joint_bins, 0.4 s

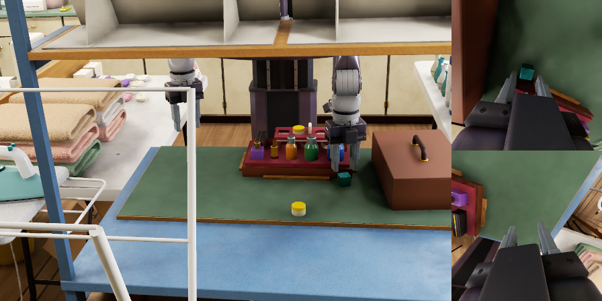R joints 4 21 56 67 0 36 -36, 468 -219 158, 0 0 -100, 52 -86 0, 45. L joints 3 62 14 75 0 30 16, 525 210 71, -1 0 -100, 32 -95 0, 41. Torso joints 837. Base. Camera 1955 171 750, -90 -17 -40, -16 98 -6

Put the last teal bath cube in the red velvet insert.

128 128 128 128 128 128 128 123 128 132 128 125 128 128 128 111 128 128 128 128
